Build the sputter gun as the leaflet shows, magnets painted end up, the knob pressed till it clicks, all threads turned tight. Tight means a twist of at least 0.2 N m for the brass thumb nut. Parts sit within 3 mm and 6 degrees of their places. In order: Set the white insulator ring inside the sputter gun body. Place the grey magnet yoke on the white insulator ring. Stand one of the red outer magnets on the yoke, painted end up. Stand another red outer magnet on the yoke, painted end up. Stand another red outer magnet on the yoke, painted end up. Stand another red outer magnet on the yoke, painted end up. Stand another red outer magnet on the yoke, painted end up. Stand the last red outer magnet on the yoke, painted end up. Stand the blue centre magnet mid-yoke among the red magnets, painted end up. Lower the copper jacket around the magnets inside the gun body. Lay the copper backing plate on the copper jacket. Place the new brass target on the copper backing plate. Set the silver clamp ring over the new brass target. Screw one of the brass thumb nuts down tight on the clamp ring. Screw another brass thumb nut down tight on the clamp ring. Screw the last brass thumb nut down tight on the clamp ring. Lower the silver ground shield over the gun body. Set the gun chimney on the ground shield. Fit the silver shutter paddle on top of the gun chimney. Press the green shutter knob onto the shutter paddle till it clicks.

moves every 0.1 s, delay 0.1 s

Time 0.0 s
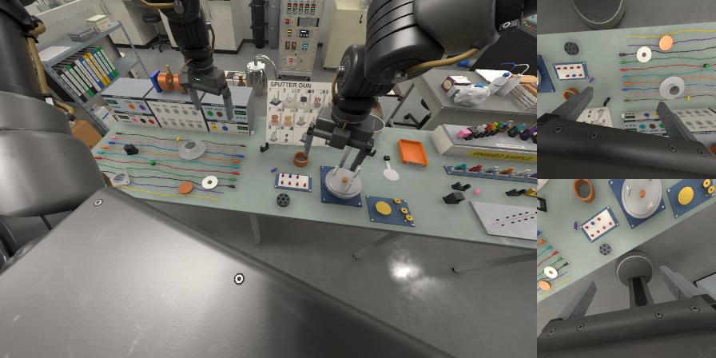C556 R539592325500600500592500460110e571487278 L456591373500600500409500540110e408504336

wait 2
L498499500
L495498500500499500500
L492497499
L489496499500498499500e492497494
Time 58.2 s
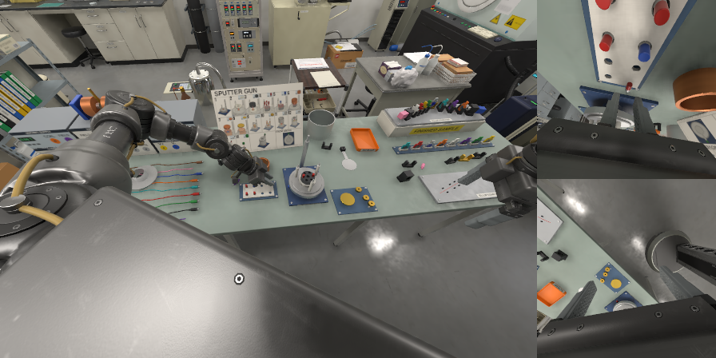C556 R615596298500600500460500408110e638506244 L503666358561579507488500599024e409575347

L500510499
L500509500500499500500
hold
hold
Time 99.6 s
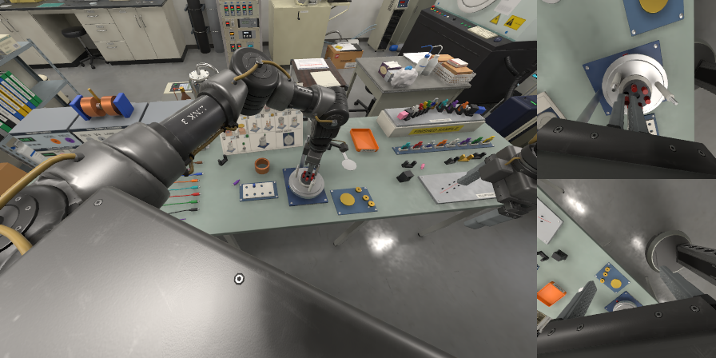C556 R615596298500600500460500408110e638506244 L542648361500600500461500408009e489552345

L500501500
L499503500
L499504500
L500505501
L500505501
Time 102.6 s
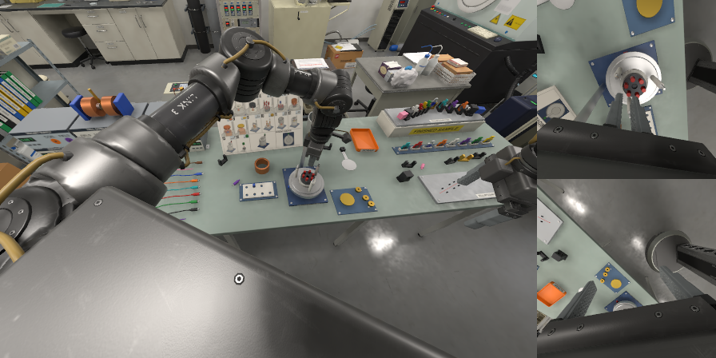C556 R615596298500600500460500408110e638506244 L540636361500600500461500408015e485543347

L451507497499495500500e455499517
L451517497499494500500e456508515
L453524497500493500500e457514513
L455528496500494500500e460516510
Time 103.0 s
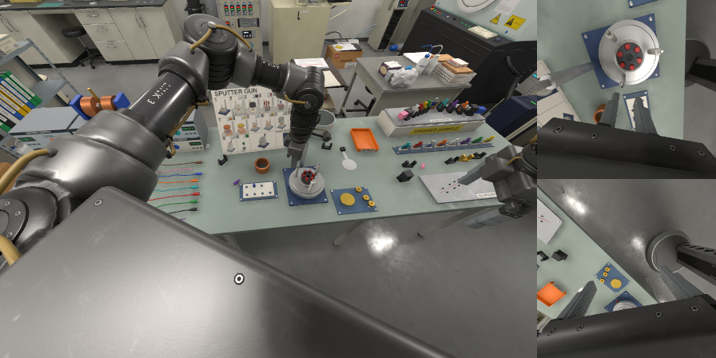C556 R615596298500600500460500408110e638506244 L522637359500600500468500405026e467542353

L456529496500494500500
L456529497500494500500
L455529497500494500500
L455529497499495500500
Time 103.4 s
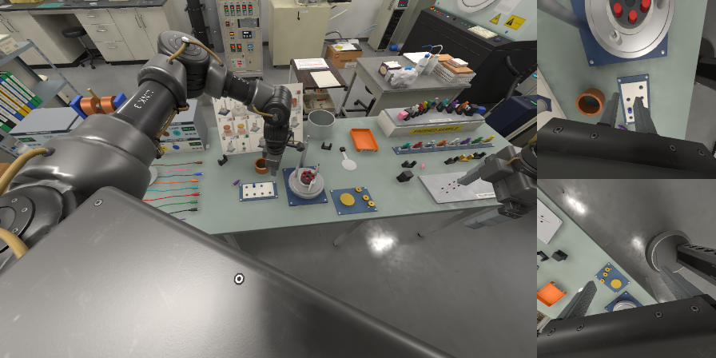C556 R615596298500600500460500408110e638506244 L503649358500600500477501403026e450550356

L459526497500495500500
L465524498500495500500
L477521498
L489516499
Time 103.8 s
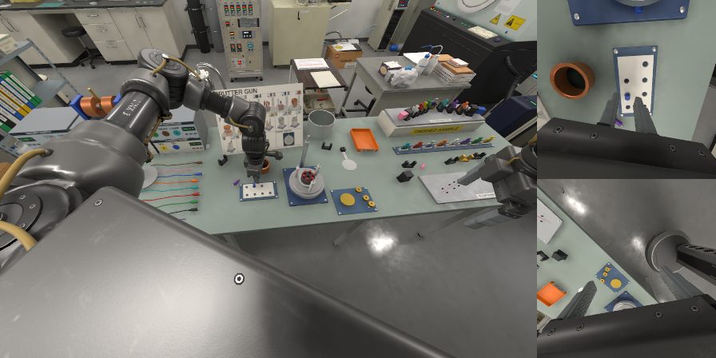C556 R615596298500600500460500408110e638506244 L486661356500600500484500401026e435557356

L497510500
hold
L500500499
hold
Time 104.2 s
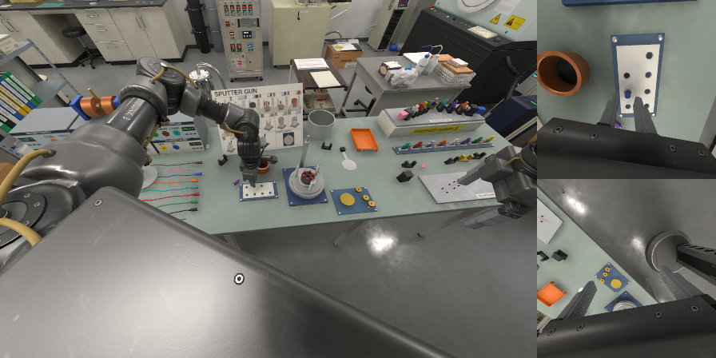C556 R615596298500600500460500408110e638506244 L483665356500600500485500401026e433560356

hold
hold
hold
L500505500500499500500
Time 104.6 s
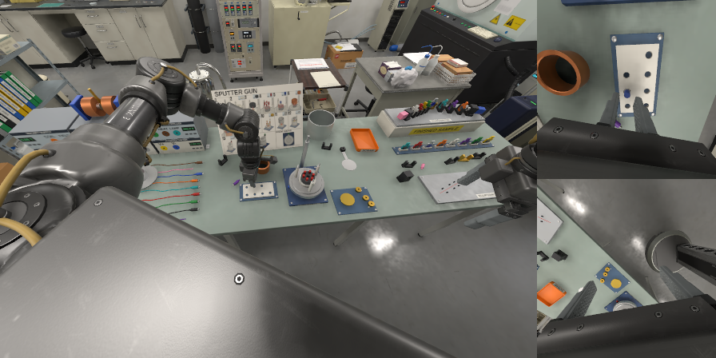C556 R615596298500600500460500408110e638506244 L483665356500600500485500401026e433560356

L500510499
L500512499
L500510500
L500506500
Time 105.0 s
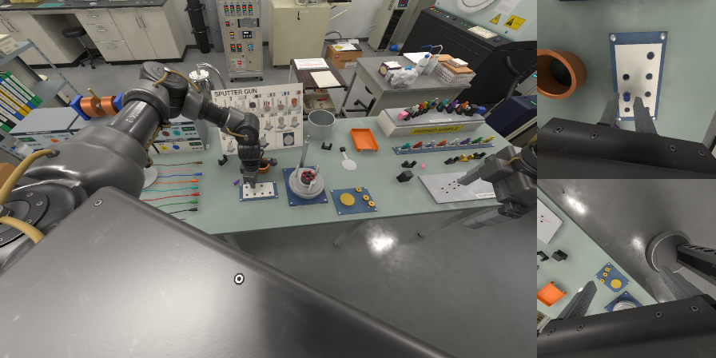C556 R615596298500600500460500408110e638506244 L483669356500600500486500401026e434563355

hold
L500500500
L500500500500500500483
hold
hold
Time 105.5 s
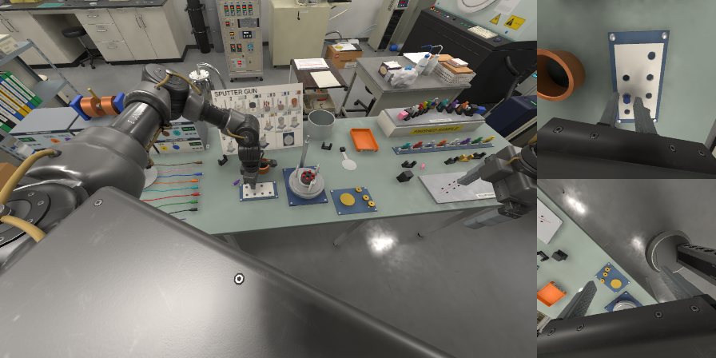C556 R615596298500600500460500408110e638506244 L483670356500600500486500401026e434564355

hold
hold
hold
L500491500500500500497
L500481500
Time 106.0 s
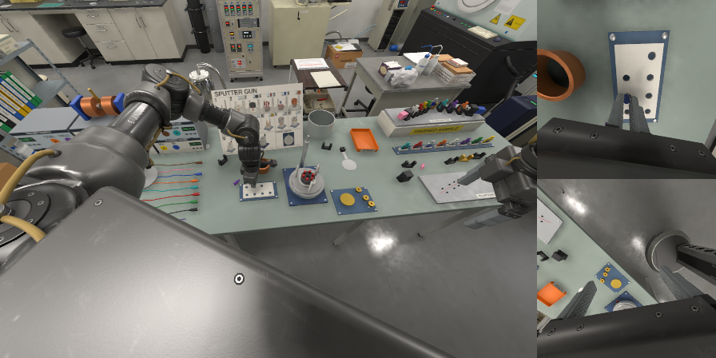C556 R615596298500600500460500408110e638506244 L483670356500600500486500401011e434564355

L503471500
L507466499e502475502
L518466499500498500500
L528470499500496501500
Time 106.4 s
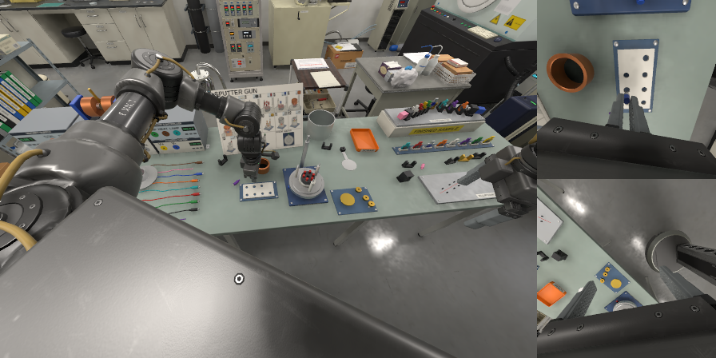C556 R615596298500600500460500408110e638506244 L484659356500600500486500401011e434556356

L539473500500494501500
L546475500500493500500
L549475499500493500500
L547475499500493500500
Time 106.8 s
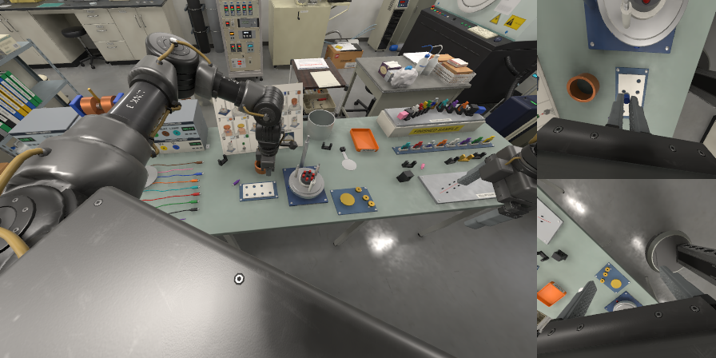C556 R615596298500600500460500408110e638506244 L502646356500600500495500400011e446549356

L548475499500492500500
L548477499500492500500
L550488499500493500500
L550501499500494500500
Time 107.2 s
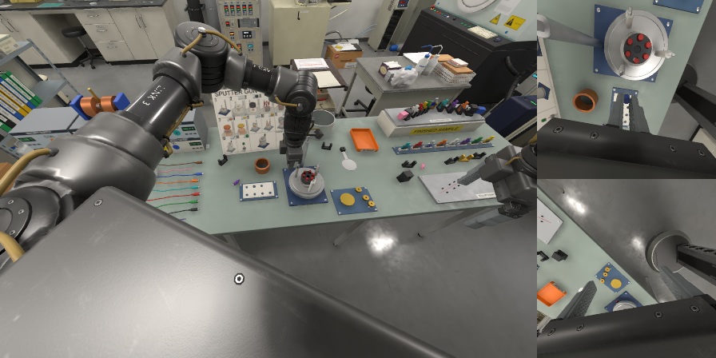C556 R615596298500600500460500408110e638506244 L522636356500600500506500400011e464544354

L542511500500495500500
L532516500501495500500
L519517500
L509516500
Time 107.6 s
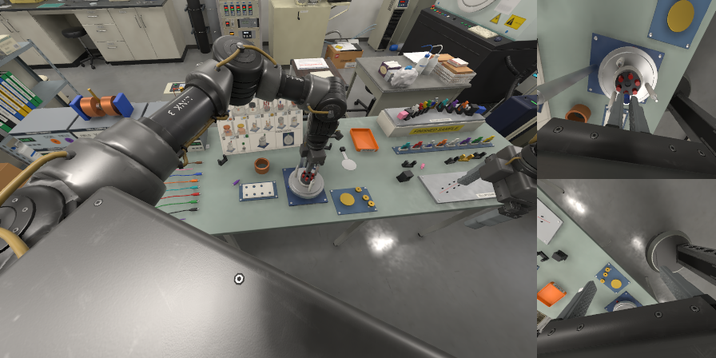C556 R615596298500600500460500408110e637506244 L538641356499600500514500401011e482548348

L502509501500500499500
L500504500
hold
hold
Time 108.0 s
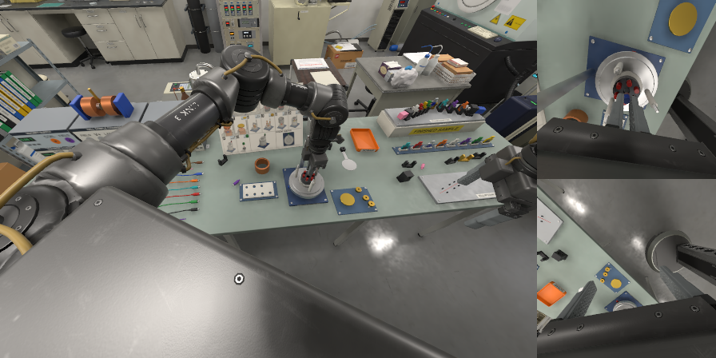C556 R615596298500600500460500408110e638506244 L540645356500600500514500401011e485551347

hold
hold
L500499500
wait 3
L500501500
L500503500500501500500
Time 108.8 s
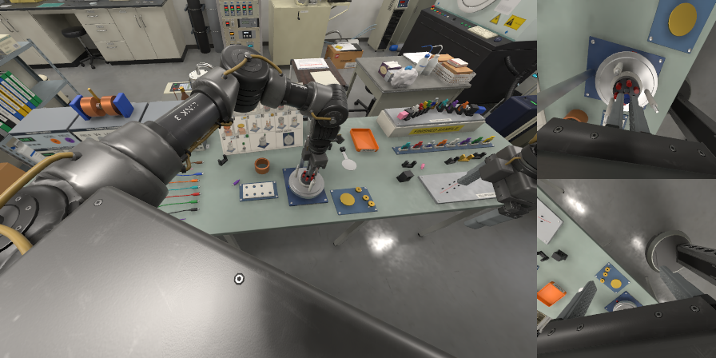C556 R615596298500600500460500408110e638506244 L540645356500600500514500401011e485551347

L499505500500502500500
L499505500500502500500
L499505500500502500500
L500505500500502500500
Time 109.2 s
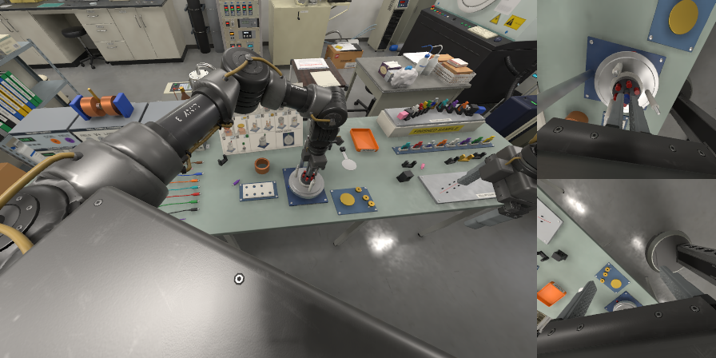C556 R615596298500600500460500408110e638506244 L540646356500600500512500401011e485552347

L500505500
L500505500
L500504500
L500503500
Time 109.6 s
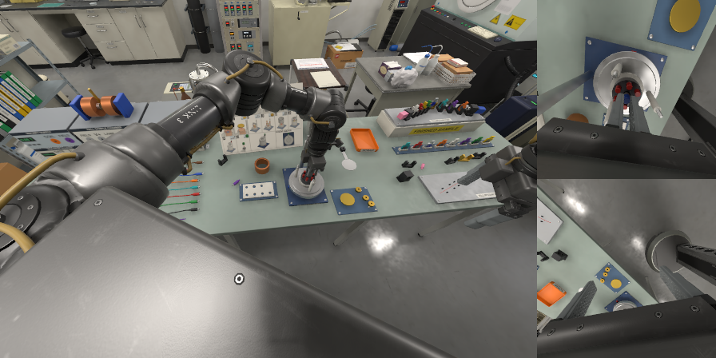C556 R615596298500600500460500408110e638506244 L540649356500600500510500401011e485554347

L500502500
hold
hold
L499500500
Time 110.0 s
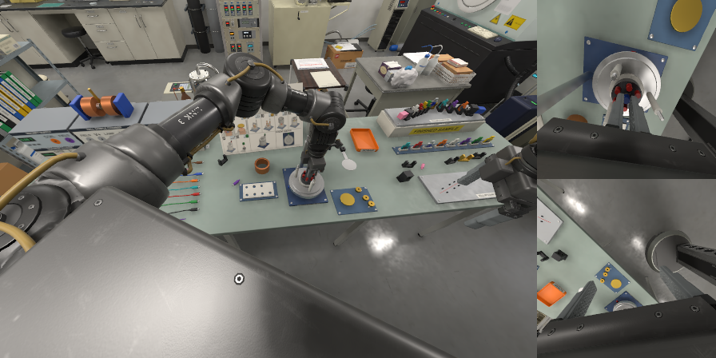C556 R615596298500600500460500408110e638506244 L540650356500600500510500401011e486555346

hold
hold
hold
L500500500500500500506
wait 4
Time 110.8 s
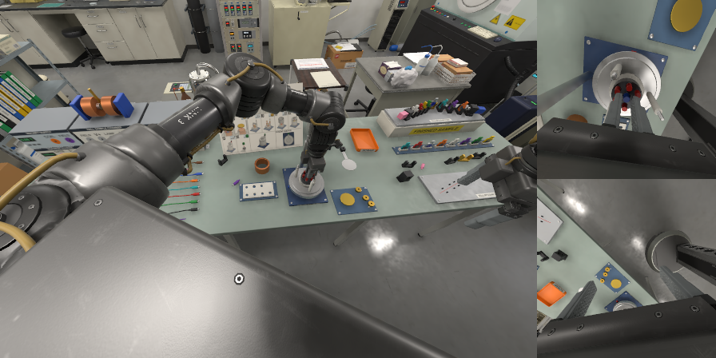C556 R615596298500600500460500408110e638506244 L540650356500600500510500401017e486555347

hold
hold
L500491499
L499481499
L499472500
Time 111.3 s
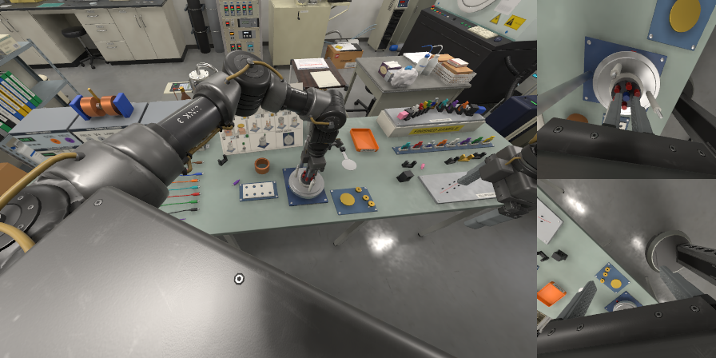C556 R615596298500600500460500408110e638506244 L540647356500600500510500401017e485554346

L498468501
L490471506500499500500e487476505
L479478512500497500500
L466492519500496500500
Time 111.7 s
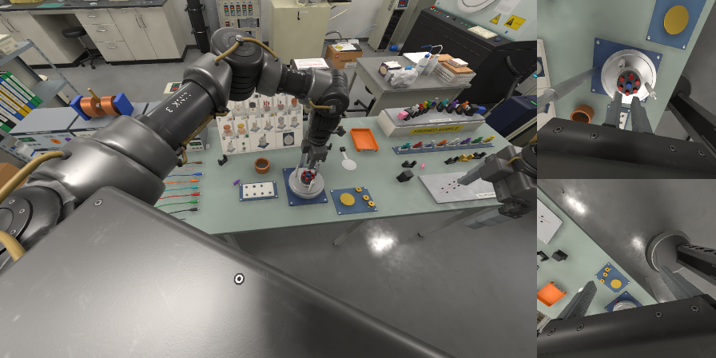C556 R615596298500600500460500408110e637506244 L537635358500600501511501401017e482545348

L458506524500495500540
L455518526499494500540
L458525525500492500540
L460528524500492500540
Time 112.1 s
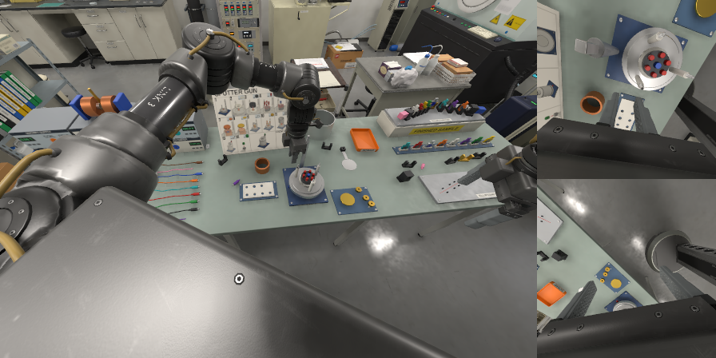C556 R615596298500600500460500408110e638506244 L520639367500600500519500402034e468544353

L461528523500493500540
L461528523500493500536
L460528523500493500500
L462527521500493500500
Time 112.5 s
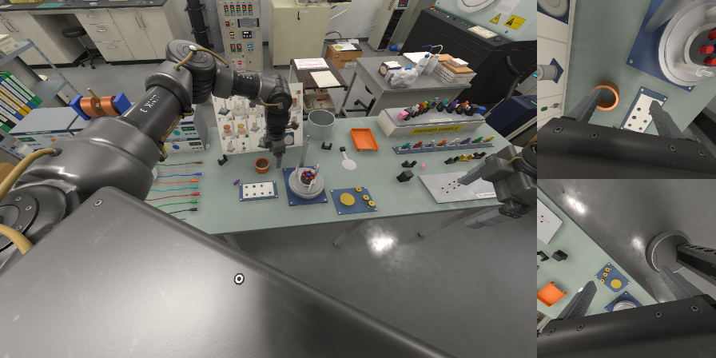C556 R615596298500600500460500408110e638506244 L503651377500600500530500405091e454552356

L468524519501494500500
L479520512
L490517506500499500500
L497510502
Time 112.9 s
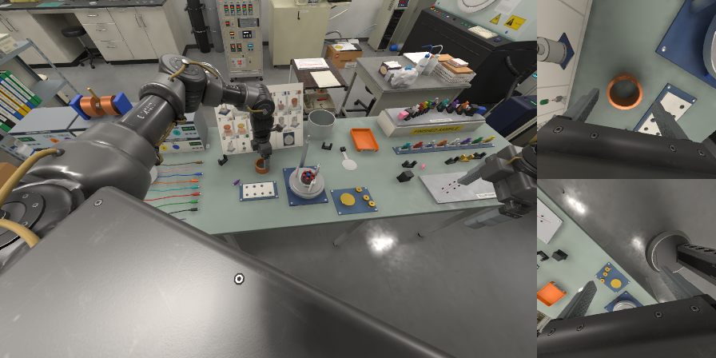C556 R615596298500600500460500408110e638506244 L492660383500600500536500407091e447559356

hold
hold
hold
hold
hold
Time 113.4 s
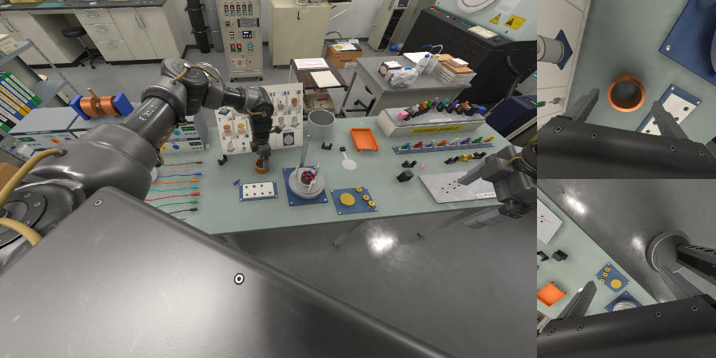C556 R615596298500600500460500408110e638506244 L491662384500600500536500407091e447561356

hold
L500505500
L499511500
L499515499
L499516500
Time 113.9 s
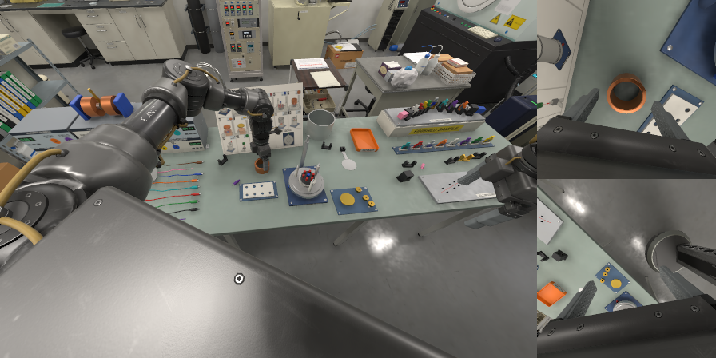C556 R615596298500600500460500408110e638506244 L491664384500600500536500407091e447562356

L499515500
L500512500
L500506500
hold
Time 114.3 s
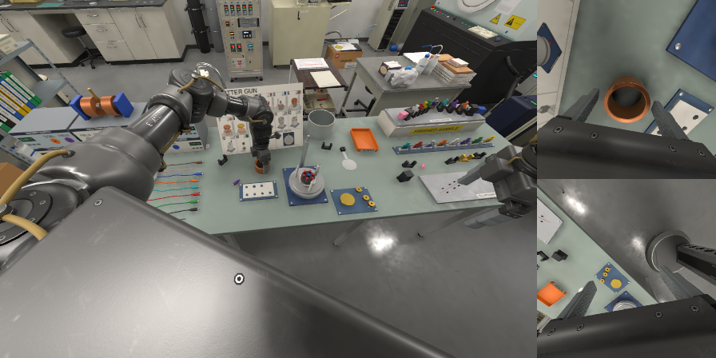C556 R615596298500600500460500408110e638506244 L491670384500600500536500407091e449566355

L500500500
L500500500500500500472
hold
hold
hold
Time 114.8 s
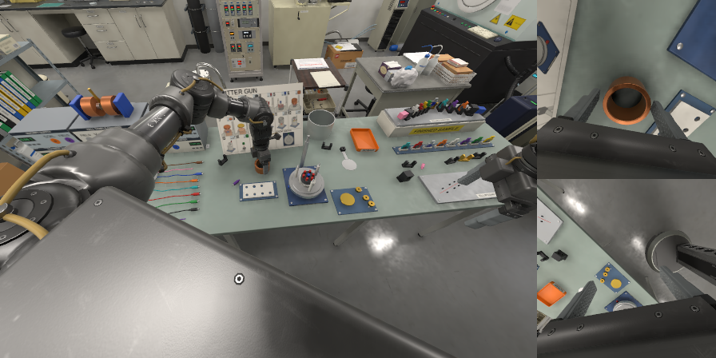C556 R615596298500600500460500408110e638506244 L491671384500600500536500407082e449567355

hold
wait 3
L500490500
L500480500
L502468499
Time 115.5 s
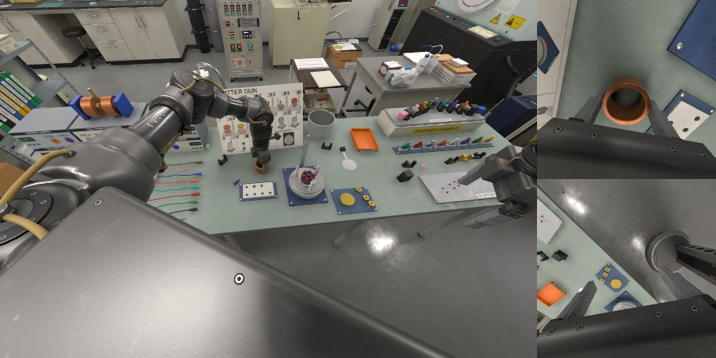C556 R615596298500600500460500408110e638506244 L491671384500600500536500407072e449566355

L504460496
L512458492500505500500
L521461487500511500500e509471501
Re500500500 L530464482500516500500e518472499
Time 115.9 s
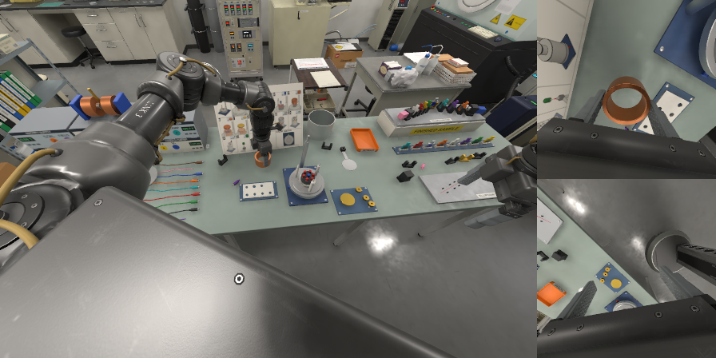C556 R615596298500600500460500408110e638506244 L493656382500600500534500406072e447556356

L536463480500518500500
L538463478500519500500
L538463477500520500500
L540466475500522500500
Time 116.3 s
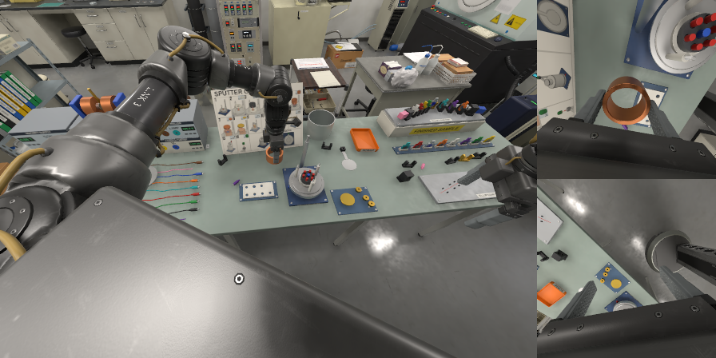C556 R615596298500600500460500408110e638506244 L507641375500600500510500400072e455545355

L541471475500522500500
L545480474500520500500
L546489474500517500500
L540497477500515500500
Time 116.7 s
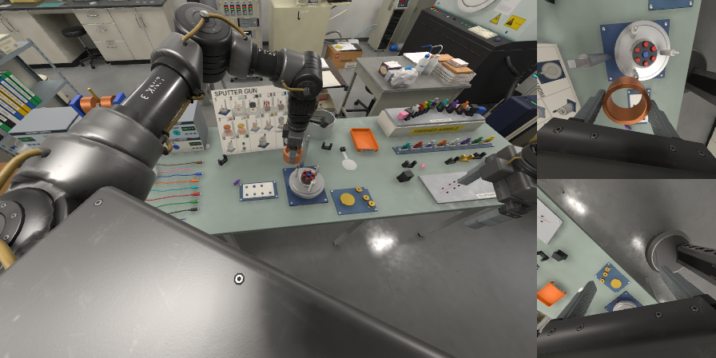C556 R615596298500600500460500408110e638506244 L525629365500600500478500402072e470537352

L532504481500514500500
L520512487500509500500
L511518493
L504522497
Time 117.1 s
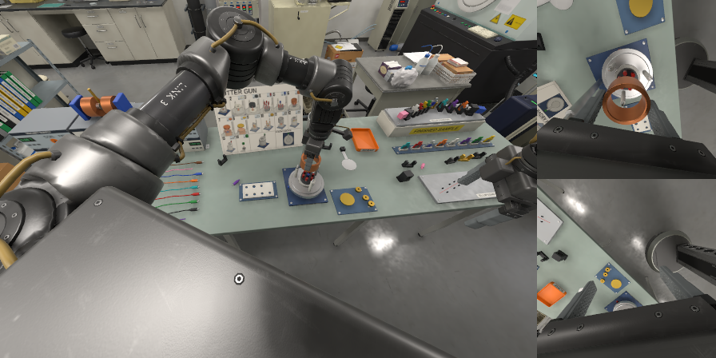C556 R615596298500600500460500408110e637506244 L538631357499600500460500408072e483539347

L501523499
L500521500
L500517500
L499509499
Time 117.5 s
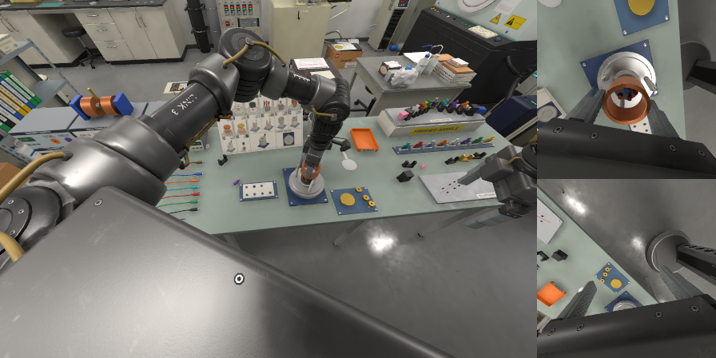C556 R615596298500600500460500408110e638506244 L540641356500600500460500408072e486546346

hold
hold
hold
hold
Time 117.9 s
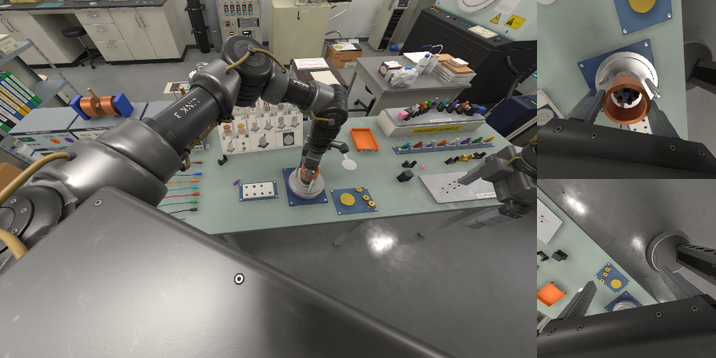C556 R615596298500600500460500408110e638506244 L540644356500600500460500408072e486547346

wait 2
L500500500
L500502500
L500503499
L500503499
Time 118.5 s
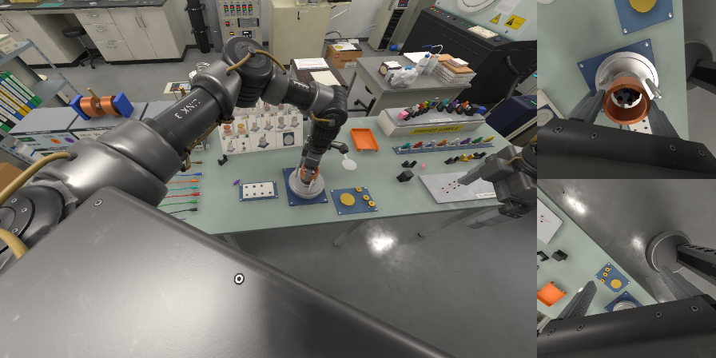C556 R615596298500600500460500408110e638506244 L540645356500600500460500408072e486548346

L500504499
L500504500
L500503500
L500503500
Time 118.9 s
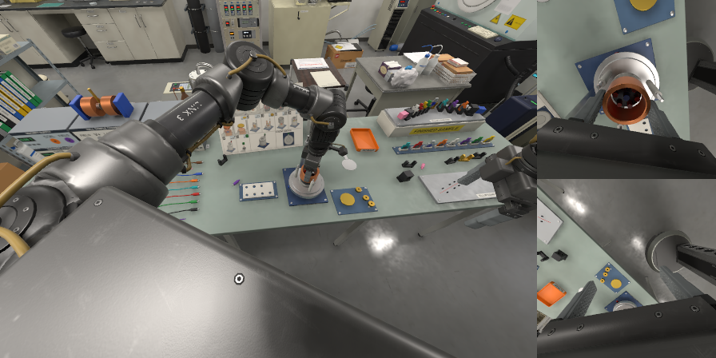C556 R615596298500600500460500408110e638506244 L540647356500600500460500408072e487550346

L499503499
L499503499
L500504500
L500504500
